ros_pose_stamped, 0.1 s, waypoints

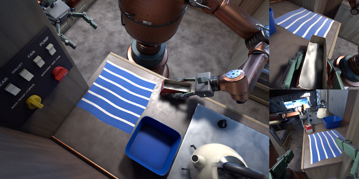R 504 -100 201, 5 91 -41, 99 -1 10, 138. L 464 343 38, 21 -74 -64, -96 -28 0, 63. Camera 847 336 758, -36 -20 -91, -49 87 0
right_pose: {position: {x: 0.5039, y: -0.1003, z: 0.2007}, orientation: {x: -0.576, y: -0.609, z: -0.417, w: 0.352}}
right_gripper: {position: 0.1380}
left_pose: {position: {x: 0.4639, y: 0.3426, z: 0.0375}, orientation: {x: 0.725, y: -0.543, z: 0.338, w: 0.254}}
left_gripper: {position: 0.0626}

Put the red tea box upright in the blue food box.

right_pose: {position: {x: 0.5036, y: -0.1004, z: 0.2009}, orientation: {x: -0.575, y: -0.609, z: -0.417, w: 0.352}}
left_pose: {position: {x: 0.4642, y: 0.3430, z: 0.0739}, orientation: {x: 0.726, y: -0.543, z: 0.335, w: 0.255}}
left_gripper: {position: 0.0539}
